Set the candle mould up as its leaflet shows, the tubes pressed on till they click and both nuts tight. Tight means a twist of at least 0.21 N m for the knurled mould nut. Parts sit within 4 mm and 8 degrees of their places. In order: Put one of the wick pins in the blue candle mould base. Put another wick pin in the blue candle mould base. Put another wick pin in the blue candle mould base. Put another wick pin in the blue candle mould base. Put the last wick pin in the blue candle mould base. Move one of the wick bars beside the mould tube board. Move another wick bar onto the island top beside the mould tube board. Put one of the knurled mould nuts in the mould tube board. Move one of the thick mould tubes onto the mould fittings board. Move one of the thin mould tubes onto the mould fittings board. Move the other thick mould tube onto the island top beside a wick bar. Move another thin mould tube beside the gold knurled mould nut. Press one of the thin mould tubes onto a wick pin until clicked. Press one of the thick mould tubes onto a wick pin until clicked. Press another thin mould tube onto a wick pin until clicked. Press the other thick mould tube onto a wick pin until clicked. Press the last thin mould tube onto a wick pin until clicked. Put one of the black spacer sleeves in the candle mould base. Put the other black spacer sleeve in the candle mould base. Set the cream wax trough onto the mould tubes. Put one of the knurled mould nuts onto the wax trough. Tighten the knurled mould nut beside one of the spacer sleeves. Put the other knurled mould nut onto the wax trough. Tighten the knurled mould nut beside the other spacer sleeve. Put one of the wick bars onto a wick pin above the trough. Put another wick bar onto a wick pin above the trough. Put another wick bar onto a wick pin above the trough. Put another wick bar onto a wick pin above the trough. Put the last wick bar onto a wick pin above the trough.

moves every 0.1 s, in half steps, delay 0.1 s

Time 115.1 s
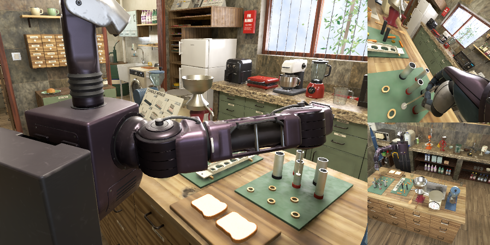C519 R607596463503600508537491592000t515532590i516544592m505537556r491534550l482534545e562545382

R497498498
B502503500
B504509500
B507516500
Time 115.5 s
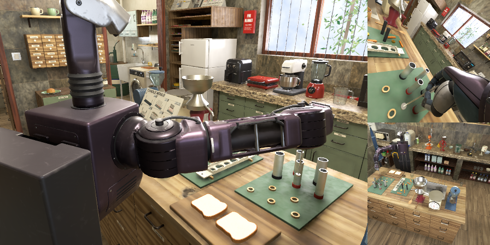C519 R607596463503600508537491592000t515532590i516544592m505537556r491534550l482534545e561545383

B510522500
B514528500
B517535500
B519540499
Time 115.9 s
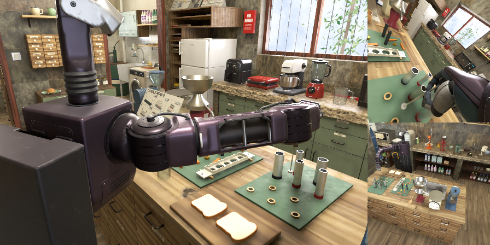C519 R601596471503600508537491592000t515532590i516544592m505537556r491534550l482534545e556545390

B521545499
B523549500
B526554500
B527557500
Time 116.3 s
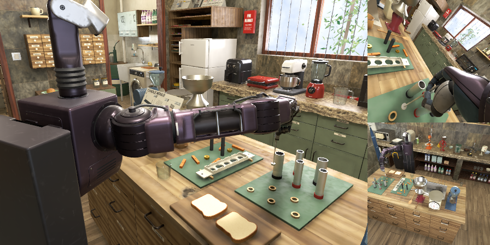C519 R588596487503600508538491592000t515532590i516544592m505537556r491534550l482534545e543545407

B529561499
B530563499
B531565500
B531566500
